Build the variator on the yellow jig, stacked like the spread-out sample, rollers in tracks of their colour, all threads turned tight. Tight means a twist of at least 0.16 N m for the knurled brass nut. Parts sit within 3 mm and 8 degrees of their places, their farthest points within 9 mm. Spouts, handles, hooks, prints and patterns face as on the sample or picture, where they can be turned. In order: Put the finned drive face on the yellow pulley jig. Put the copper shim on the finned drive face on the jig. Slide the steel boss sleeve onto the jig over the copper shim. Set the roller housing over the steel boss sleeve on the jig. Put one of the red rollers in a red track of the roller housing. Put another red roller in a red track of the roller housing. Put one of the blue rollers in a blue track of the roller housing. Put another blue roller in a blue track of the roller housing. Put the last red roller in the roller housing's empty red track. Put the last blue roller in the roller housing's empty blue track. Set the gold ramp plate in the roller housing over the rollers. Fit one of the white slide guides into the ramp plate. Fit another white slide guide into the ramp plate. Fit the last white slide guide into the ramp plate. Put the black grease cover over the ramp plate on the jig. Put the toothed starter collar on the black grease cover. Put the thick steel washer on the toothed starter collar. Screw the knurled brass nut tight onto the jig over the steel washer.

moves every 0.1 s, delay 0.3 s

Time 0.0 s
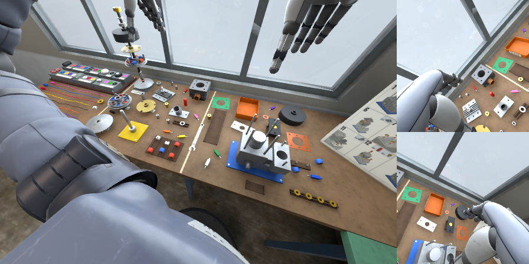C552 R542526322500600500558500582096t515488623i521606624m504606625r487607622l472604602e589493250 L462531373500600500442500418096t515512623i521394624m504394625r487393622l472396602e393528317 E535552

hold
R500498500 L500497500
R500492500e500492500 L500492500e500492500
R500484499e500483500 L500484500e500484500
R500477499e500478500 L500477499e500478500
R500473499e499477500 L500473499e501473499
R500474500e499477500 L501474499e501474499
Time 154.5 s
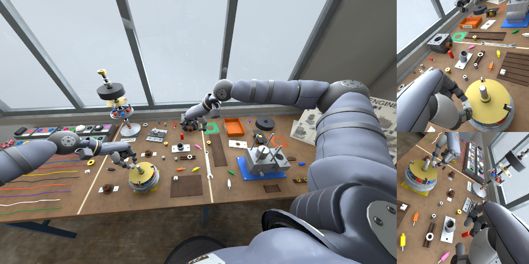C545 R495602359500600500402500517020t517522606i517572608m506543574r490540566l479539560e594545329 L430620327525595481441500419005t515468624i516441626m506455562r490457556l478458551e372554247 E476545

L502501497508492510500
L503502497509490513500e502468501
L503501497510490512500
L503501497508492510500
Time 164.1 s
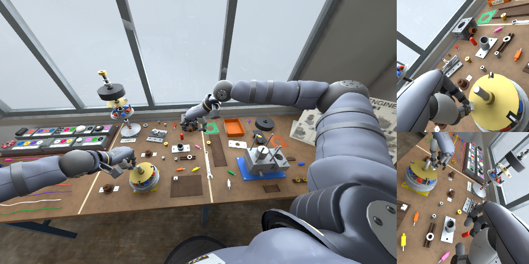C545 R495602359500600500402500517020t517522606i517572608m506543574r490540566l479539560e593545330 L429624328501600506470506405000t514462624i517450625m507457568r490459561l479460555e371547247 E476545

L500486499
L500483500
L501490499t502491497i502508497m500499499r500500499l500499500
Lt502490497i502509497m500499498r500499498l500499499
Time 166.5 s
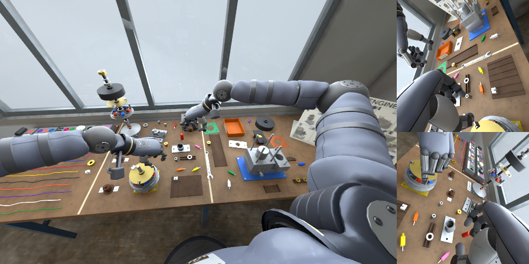C545 R495603359500600500402500517020t517522606i517572608m506543574r490540566l479539560e594545329 L463614325497599513406502465020t515478624i515429625m506456574r490460566l479461560e383543266 E476545

L511543499501506500500e512527511
L503540499e508524506
L500530500e504518502
L500518500e502509501
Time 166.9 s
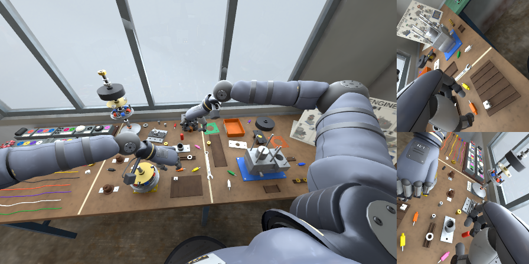C545 R495603359500600500402500517020t517522606i517572608m506543574r490540566l479539560e593545329 L473629324499599517400500495020t515478624i515429625m506456574r490459566l479461560e390557273 E476545

L500507500e502505501
L500502499e500501500
hold
hold
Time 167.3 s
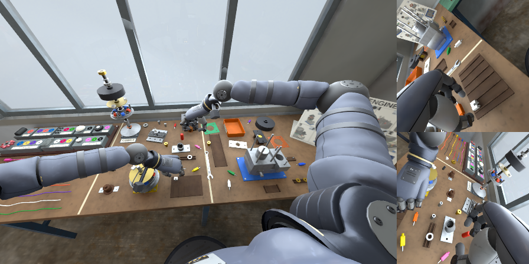C545 R495603358500600500402500517020t517522606i517572608m506543574r490540566l479539560e594545329 L474640324499598517400500496020t515478624i515429625m506456574r490460566l479461560e392561274 E476545

L500505500500501500500
L500510499
L500512499500501500500
L499510500
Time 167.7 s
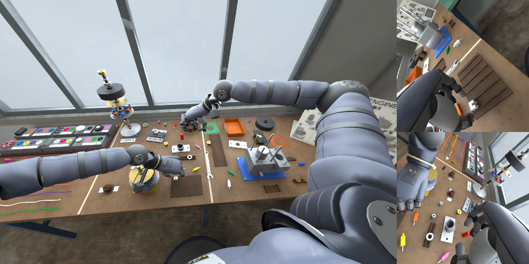C545 R495602359500600500402500517020t517522606i517572608m506543574r490540566l479539560e594545329 L474640324499598518400500496020t515478624i515429625m506456574r490460566l479461560e392561274 E476545

hold
L500501500
hold
L500500500
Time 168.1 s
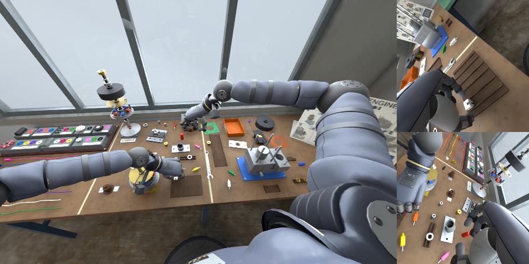C545 R495602359500600500402500517020t517522606i517572608m506543574r490540566l479539560e594545329 L474645323499598517400500497020t515478624i515429625m506456574r490460566l479461560e392564274 E476545

Lt501497500i500503500
Lt501496500i500504500
Lt500496500i500504500
Lt500497500i500504500
Lt500497500i500504500
Lt500497500i500505500
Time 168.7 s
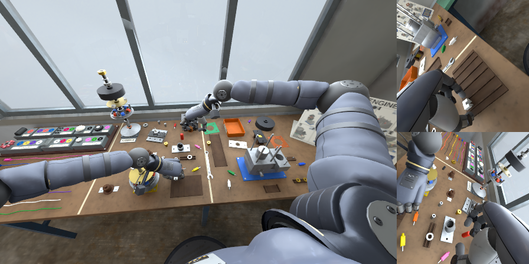C545 R495602359500600500402500517020t517522606i517572608m506543574r490540566l479539560e594545329 L474645324499598517400500497016t515475624i515432625m506456574r490460566l479461560e392564274 E476545

Lt500497500i500505500
Lt500497500i500505500
Lt499497500i500505500
Lt500497500i501505500
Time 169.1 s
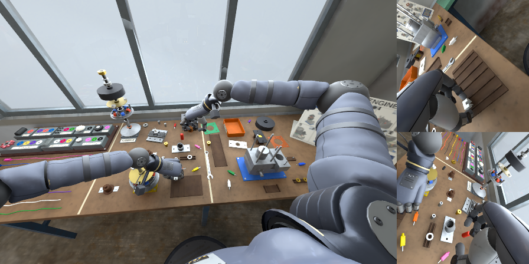C545 R495602359500600500402500517020t517522606i517572608m506543574r490540566l479539560e594545329 L474645324499598517400500497010t515471624i516437625m506456574r490460566l479461560e392564274 E476545

Lt500498500i500503499
Lt501494498i501507497m500500498r500500498l500500499
Lt502489497i502510496m501500497r500500497l501500497
Lr500500497
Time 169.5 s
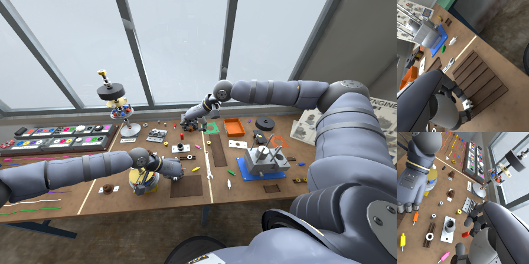C545 R495602359500600500402500517020t517522606i517572608m506543574r490540566l479539560e594545329 L474645324499598517400500497006t515470624i516440626m506456574r490460566l479461560e392564274 E476545

L500499500t501489497i502512496m500500497r500500497l501499497
R503498501 L500494500m500500497r500500497
R507496503 L500486500t501490497m500500497r500500497l500500498
R517497507 L500473499m500500497r500500497l500500498
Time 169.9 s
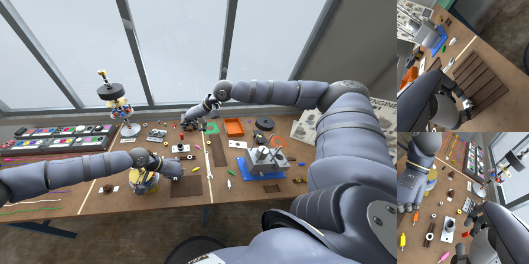C545 R495602359500600500402500517020t517522606i517572608m506543574r490540566l479539560e593545329 L474645324499598517400500497005t516468624i516441625m507456571r490460563l479461557e392564274 E476545

R526499511 L500463499500499500500e493476497
R530500513 L497461501500496500500i501511496m500500497r500499497l500499498e493472496
R528500513e508501493 L494465501499492500500e493472494
R519501509 L493477501500484500500m500500497l500499498
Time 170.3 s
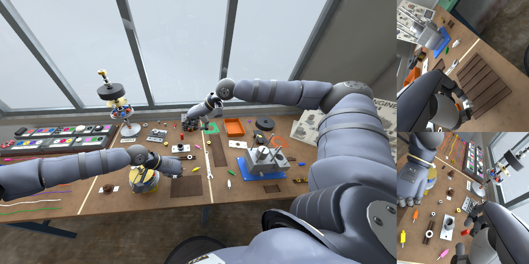C545 R499601360500600500402500517020t517522606i517572608m506543574r490540566l479539560e596545328 L474639323499598517400500497005t515468624i516441625m507456568r490460560l479460554e391561273 E476545

R511503504 L494490501500476500500
R505503502 L495494501500472500500t501489497i502510497m500499498r500499499l500499499e497487496
L496495500499471500500e493510494
L494495501499469500500e491518493
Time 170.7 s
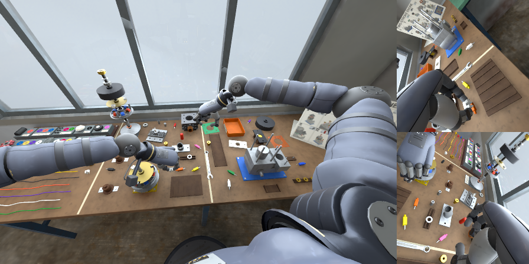C545 R510601365500600500402500517020t517522606i517572608m506543574r490540566l479539560e602546323 L471624324497598517401500483005t515469624i516442625m507456564r490459557l478459552e388548271 E476545

L491495503500467500500e496518497
L491495503501465500500e500516501
Re500500500 L492495503501464500500e504513505
L492496503500464500500e509512509
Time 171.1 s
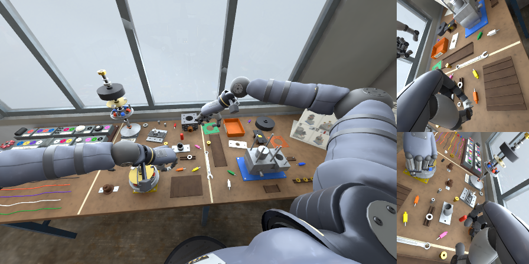C545 R511602366500600500402500517020t517522606i517572608m506543574r490540566l479539560e603547323 L469622324490599514417499444005t515468624i516441625m507455563r490458556l478458551e386548269 E476545

L491495503500464500500e512507512
L490496502500465500500
L489496503500465501500
L488495503500465501500
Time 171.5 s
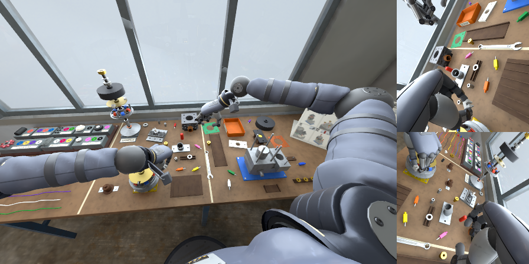C545 R511602366500600500402500517020t517522606i517572608m506543574r490540566l479539560e603546323 L464620325484599506463500407005t515468624i516441625m507455563r490458556l478458551e389555272 E476545

L488495503500465501500e516501514
L487495503499465500500
L486495503500465500500
L486496502500465501500e516496512
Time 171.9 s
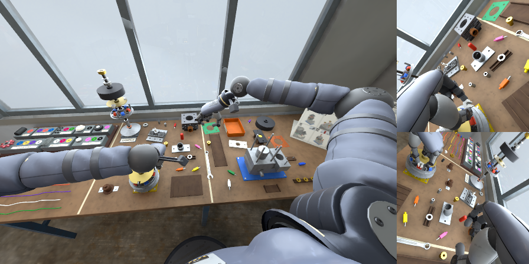C545 R511602366500600500402500517020t517522606i517572608m506543574r490540566l479539560e603546323 L459617326483599498514500401005t515468624i516441625m507455563r490458556l478458551e395557278 E476545

L487496503499465501500e518478514
Re500501500 L488497503499465500500e519472513
L490499502500465500500e521476512
L491503501500465501500e522477511
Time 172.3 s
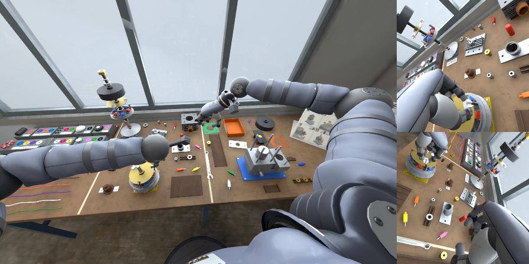C545 R511603366500600500402500517020t517522606i517572608m506543574r490540566l479539560e603546323 L454616327486599490557500418005t515468624i516441625m507455563r490458556l478458551e400558281 E476545

L493507501500465501500e522483510
L496508501500469500500t502489497r499499500e518492508
L499509501500480500500e513499506
L499509500500490500500e507499503
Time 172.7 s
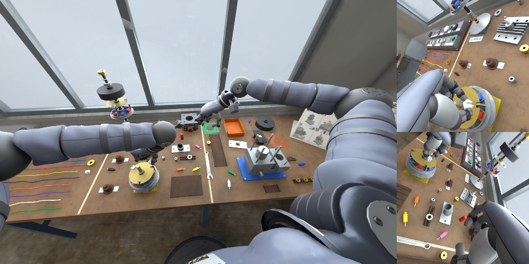C545 R511603366500600500402500517020t517522606i517572608m506543574r490540566l479539560e603547323 L450616328492598484590500457005t515468624i516441625m507455563r490458556l478458551e409547287 E476545

hold
hold
hold
L500500500500505500500
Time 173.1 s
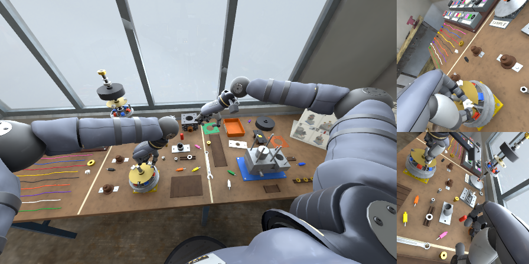C545 R511603366500600500402500517020t517522606i517572608m506543574r490540566l479539560e603547323 L449620328498598483599500489005t516468624i516441625m507455563r490457556l478458551e415545289 E476545

L500501500500511500500
L500501500501519500500
L500501499501526499500
L499501499501530499500
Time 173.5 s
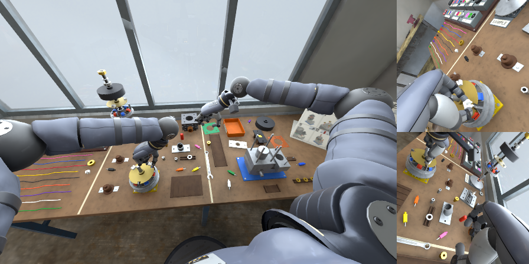C545 R511603366500600500402500517020t517522606i517572608m506543574r490540566l479539560e603547323 L449620328497598483599500486005t516468624i516441625m507455563r490457556l478458551e414544289 E476545

L499502499501531500500e486488491
L500502499501530500500
L500501499501529499500
L500501499501522499500
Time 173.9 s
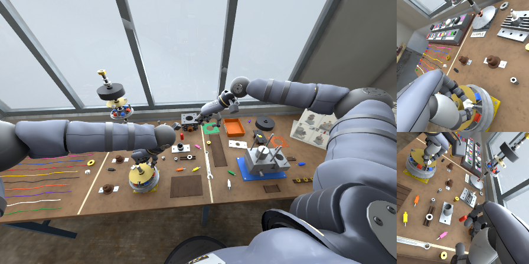C545 R511603366500600500402500517020t517522606i517572608m506543574r490540566l479539560e603547323 L448621328492599486585500448005t516468624i516441625m507455563r490457556l478458551e409540286 E476545

L500501499500514500500
L500500499500507500500
hold
hold
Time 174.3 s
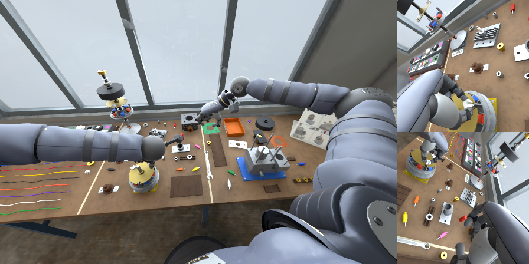C545 R511602366500600500402500517020t517522606i517572608m506543574r490540566l479539560e603547323 L448621328488599491560500420005t516468624i516441625m507455563r490457556l478458551e403538282 E476545

hold
L499500500
hold
hold
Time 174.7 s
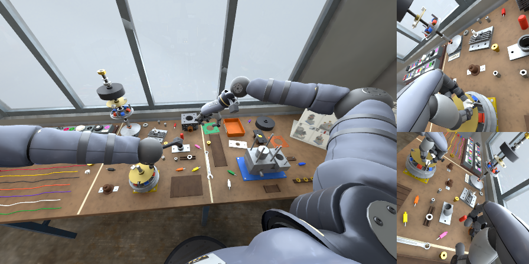C545 R511602366500600500402500517020t517522606i517572608m506543574r490540566l479539560e603547323 L448621328487599492557500418005t516468624i516441625m507455563r490457556l478458551e402538281 E476545

L499500500
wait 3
L500500499500500501500
L501501499501500502500e501505502
hold
hold
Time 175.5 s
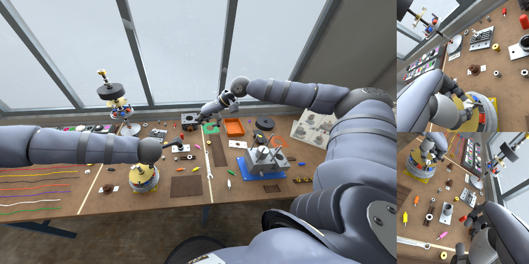C545 R511602366500600500402500517020t517522606i517572608m506543574r490540566l479539560e603547323 L448621328487599492557500418005t516468624i516441625m507455563r490457556l478458551e402538281 E476545

hold
hold
hold
hold
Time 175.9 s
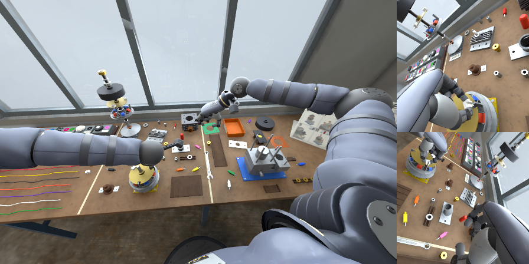C545 R511603366500600500402500517020t517522606i517572608m506543574r490540566l479539560e603547323 L448622328486599493557502418005t516468624i516441625m507455563r490457556l478458551e402539282 E476545

hold
hold
hold
L500499500
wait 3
L500502500
L500504500
L501504500
L501503500
hold
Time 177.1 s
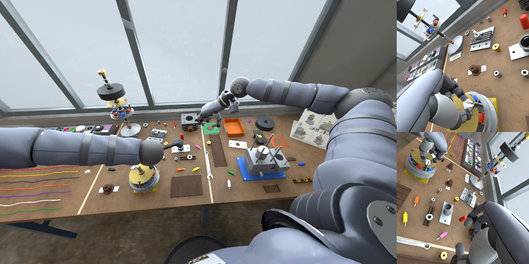C545 R511603366500600500402500517020t517522606i517572608m506543574r490540566l479539560e603547323 L448622328486599492557502418005t516468624i516441625m507455563r490457556l478458551e402540282 E476545

hold
hold
L500501500
L500503500
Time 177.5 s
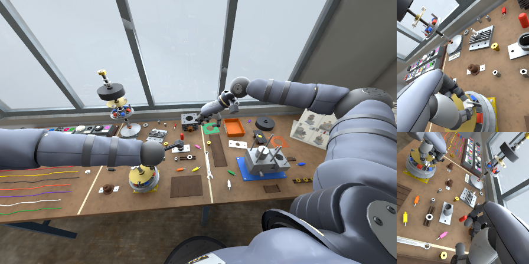C545 R511603366500600500402500517020t517522606i517572608m506543574r490540566l479539560e603547323 L448623328486599493557502418005t516468624i516441625m507455563r490457556l478458551e403540282 E476545

hold
L500501499
hold
hold
Lt502492498i501508497
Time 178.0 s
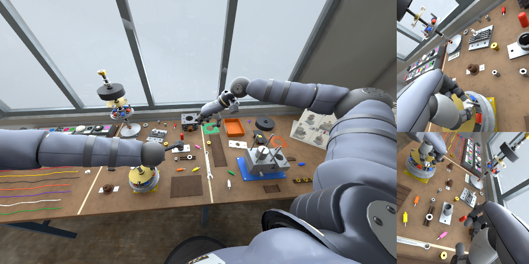C545 R511603366500600500402500517020t517522606i517572608m506543574r490540566l479539560e603547323 L448624328486599493557502418005t516468624i516441625m507455563r490457556l478458551e403541282 E476545

Lt500497499i500503499
Lt500501500i500499500
Lt500502500i500498500
Lt500503500i500497500
Lt500503500i500497500
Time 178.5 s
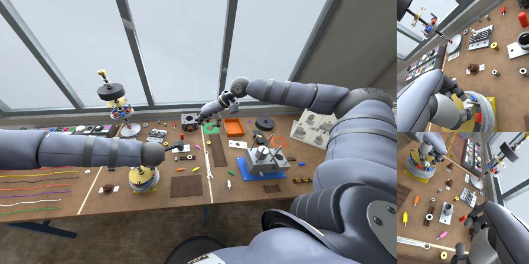C545 R511603366500600500402500517020t517522606i517572608m506543574r490540566l479539560e603547323 L448624328486599493557502418006t516469624i516440625m507455563r490457556l478458551e403541282 E476545

Li500496500m500500502r500501501l500501501
Lt499500500i499497500r500502504l500500503
Lm500502507r500501503l500501504
L500497500m500503506r500501506l501503504
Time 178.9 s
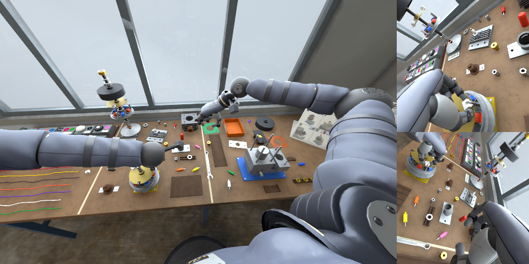C545 R511603366500600500402500517020t517522606i517572608m506543574r490540566l479539560e603547323 L448624328486599492557502418011t516472624i516437626m507455563r490457556l478458551e403541282 E476545

L500494500m500500503l501502504
L500492500m500500502r500501505l501501504
L500492500m500500502r500500502l501500502
L500495500m500501503r500500502l501500502
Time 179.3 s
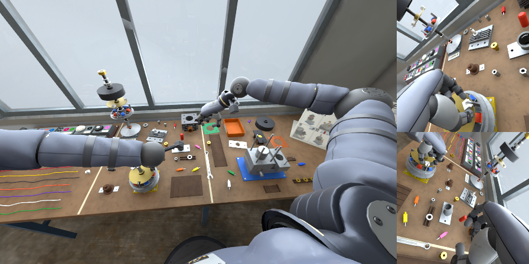C545 R511603366500600500402500517020t517522606i517572608m506543574r490540566l479539560e603547323 L448624328486599492557502418011t515472624i515434626m507458569r490459562l478461556e403540282 E476545

L500498500m500500502
Lm500500502l500500501
hold
Lt500497500i500505500m499499502
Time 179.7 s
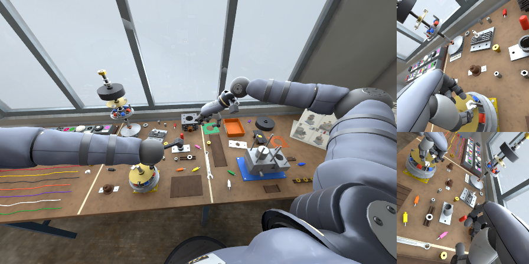C545 R511603366500600500402500517020t517522606i517572608m506543574r490540566l479539560e603547323 L448621328486599492557502418011t515472624i515434626m507458572r490460566l479461560e402539282 E476545

Lt500496500
Li500506500
Lt500496500i501506500
Li501506500
Lt500496500i501506500
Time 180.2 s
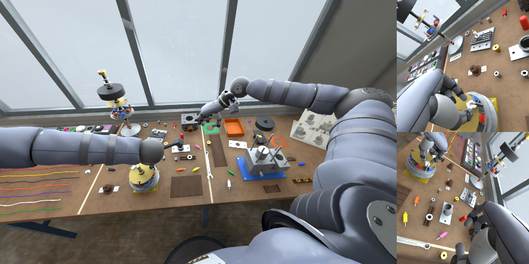C545 R511603366500600500402500517020t517522606i517572608m506543574r490540566l479539560e603547323 L448621328486599493557502418006t515469624i515439626m506457574r490460566l478461560e402539282 E476545

Lt499496500i500506499
Lt499496500
Lt499496500i500503500
L501501501500502499500t500496500
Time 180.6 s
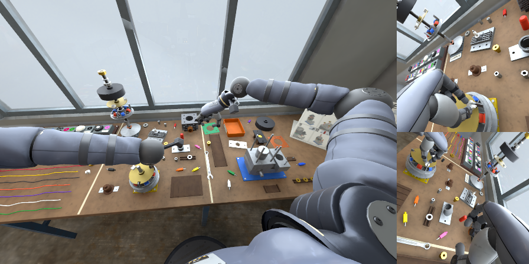C545 R511603366500600500402500517020t517522606i517572608m506543574r490540566l479539560e603547323 L448621328486599493557502418000t516465624i516446626m506457574r490460566l478461560e402539282 E476545

L502503502t500495500
L502505501500501500500t500498499i500502499
L502508501t501494498i501508498m500500499r500500499l500500499
L501508500500495500500t501492497i501509497m501500497r500500497l501500497
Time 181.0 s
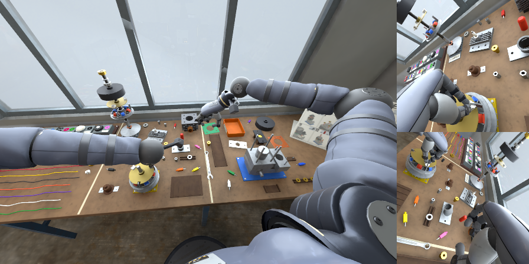C545 R511603366500600500402500517020t517522606i517572608m506543574r490540566l479539560e603547323 L449621328486599493556502417000t515461625i517448626m506457574r490460566l478461560e402539282 E476545

L500509500499489500500
L500509500499488500500m500500497r500500497l501499497e510507507
R500500500 L500509499500490500500i502509497m500500497r500500497
L499509499500494500500
